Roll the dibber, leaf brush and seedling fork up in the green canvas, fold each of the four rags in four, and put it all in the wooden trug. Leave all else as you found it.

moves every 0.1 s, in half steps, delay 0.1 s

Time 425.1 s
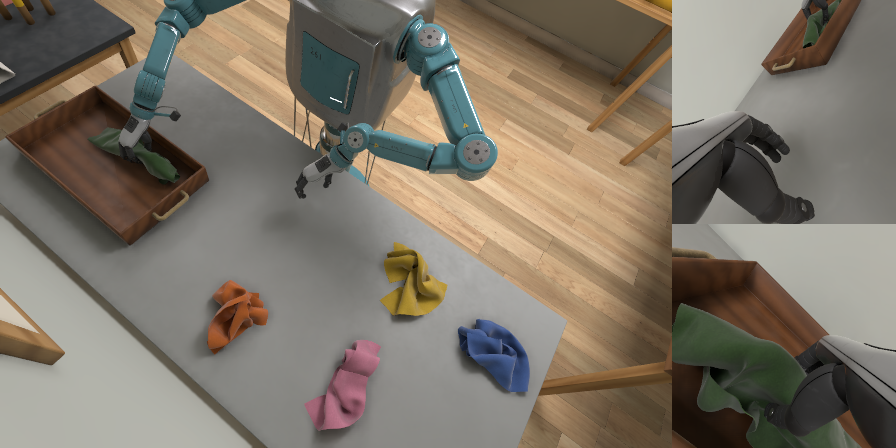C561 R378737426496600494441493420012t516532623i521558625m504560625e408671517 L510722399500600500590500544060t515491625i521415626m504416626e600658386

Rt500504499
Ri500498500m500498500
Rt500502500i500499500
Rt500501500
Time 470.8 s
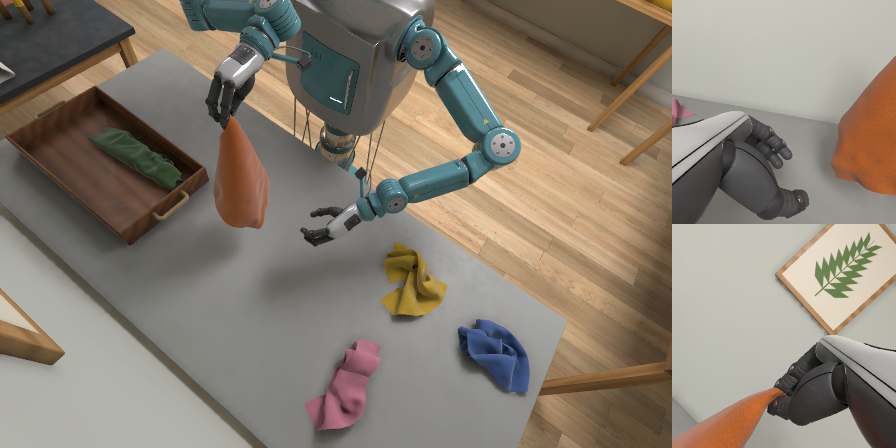C561 R461634376467583456461445426000t514538625i521548625m504545625e437634462 L508709363424558529536500593040t515480624i521425625m504426625e618663397

R501500502499482518500
R501500502499480518500
R501500502499480518500
R498498501499478518500
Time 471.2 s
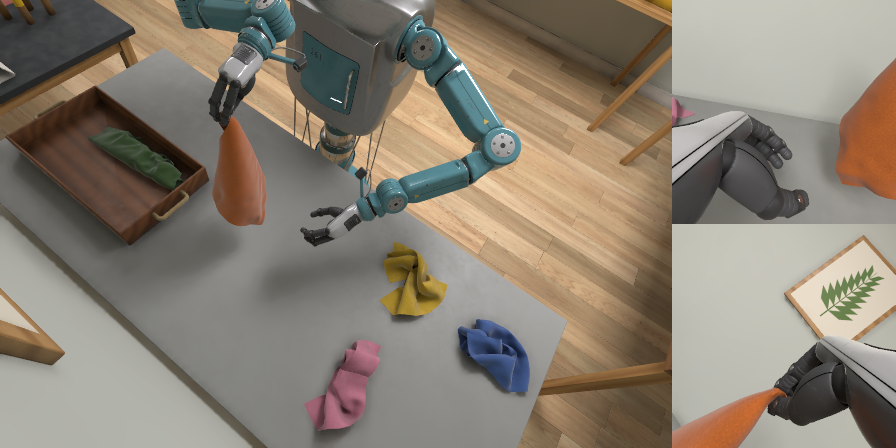C561 R461634376463578450479440423000t513538625i521548625m504545625e432635464 L508710363424558530536500593040t515480624i521425625m504426625e618663397

R501498502497478520500
R501500502498478521500e476498521
R501500502498476521500
R501498502498474521500
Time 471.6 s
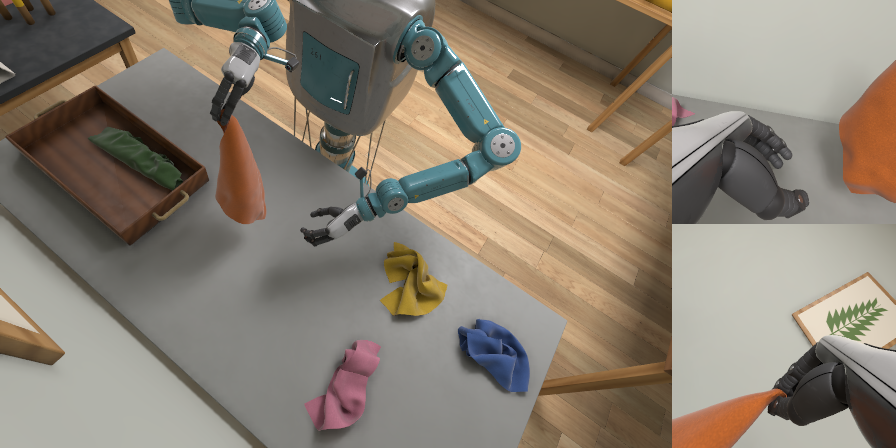C561 R461633376460572443500438422000t513538625i521547625m504546625e428635468 L508710363424558530536500593040t515480624i521425625m504426625e618663397

R498498501497474522500
R498498501498476524500
R500500503498474524500
R500500503498474524500
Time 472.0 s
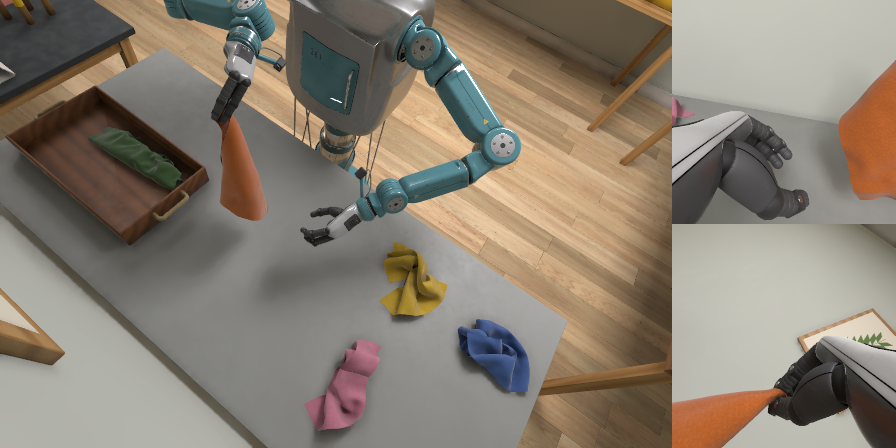C561 R461633376460564434525439425000t513538625i520547624m504546625e422635473 L508709363424558530536500593040t515480624i521425625m504426625e619663397

R498500501498474524500e479490526
R498498501498474524500
R500496503498472524500
R500498503498472524500
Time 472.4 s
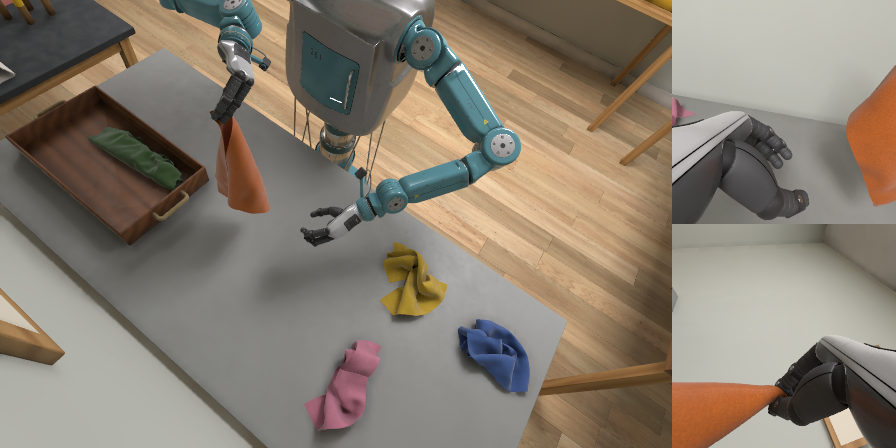C561 R461632376462556426549444433000t513538625i520547624m504546625e418634478 L508710363424558530536500593040t515480624i521425625m504426625e619663397

R498498501498474524500
R498500501498474524500
R498500501498474524500
R497498502500474523500
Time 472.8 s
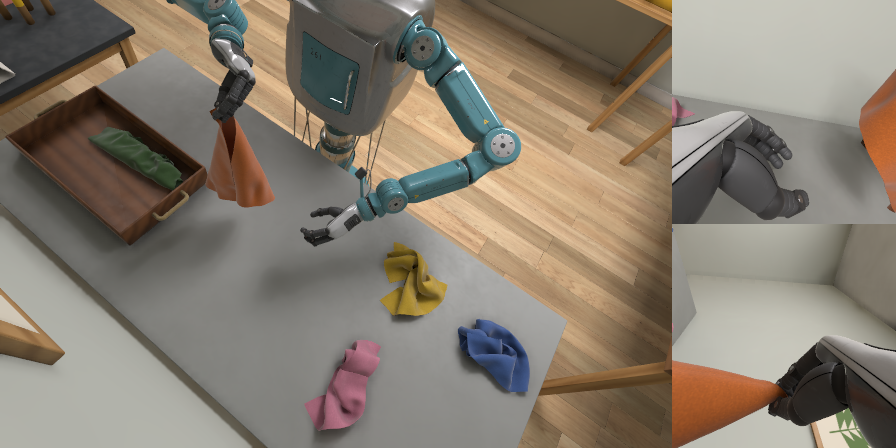C561 R462632376468548418570454445000t512538625i520546624m504546625e415631483 L508710363424558529536500593040t515480624i521425625m504426625e619663397

R498498501500474523500
R498498501500474523500
R498498501498476521500
R498498501498476521500
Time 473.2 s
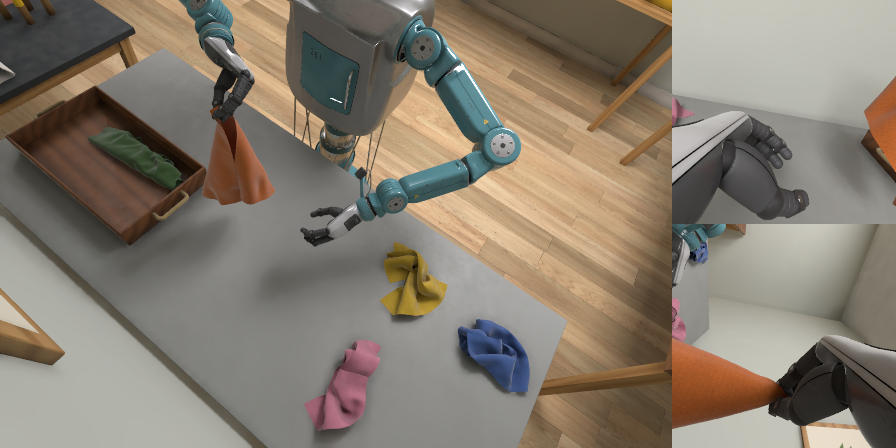C561 R461631376476543413585466460000t512538625i520546624m504546625e414623488 L508709363424558529536500593040t515480624i521425625m504426625e619663397

R500500500498478521500
R497498500497478520500
R498498501499480518500e555406507
R496496501499482518500
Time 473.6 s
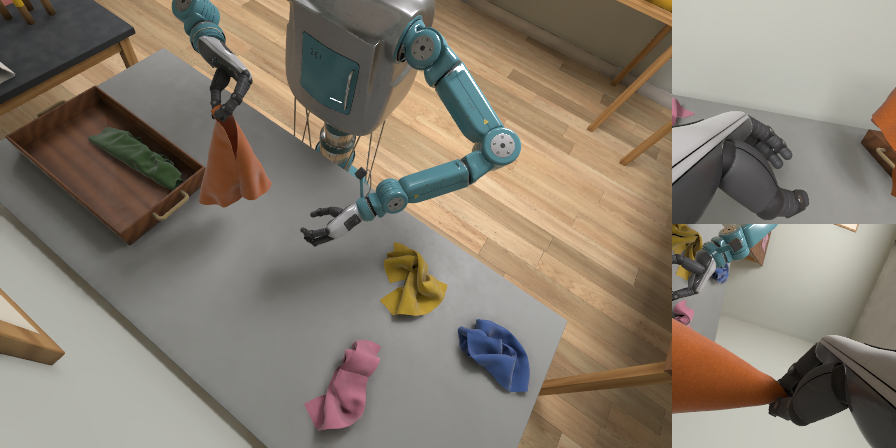C561 R461631376485537409595479476000t512538625i520546624m504547625e419606491 L508709363424558529536500593040t515480624i521425625m504426625e619663397

R498500501500482517500
R498500501500482517500
R498498501500484517500
R498498501501484514500
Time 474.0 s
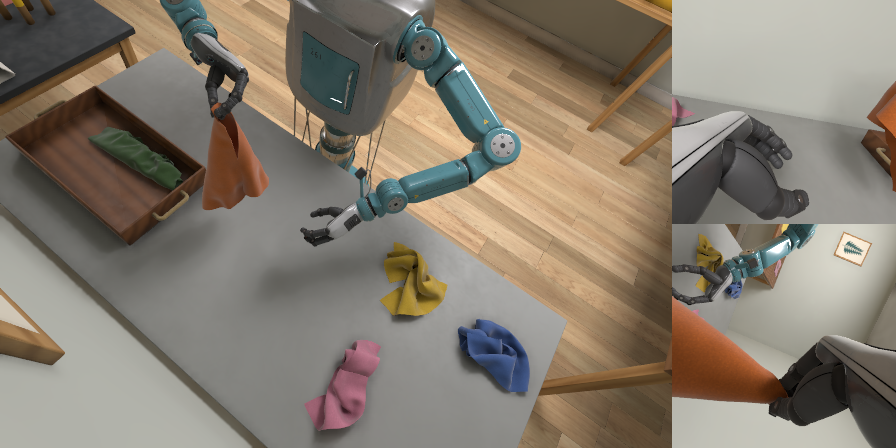C561 R461630376492535407599491488000t512538625i520546624m504547625e428595491 L508710363424558529536500593040t515480624i521425625m504426625e618663397

R500498500500486513500
R499500498498488511500e502502493
hold
R497500500500498503500
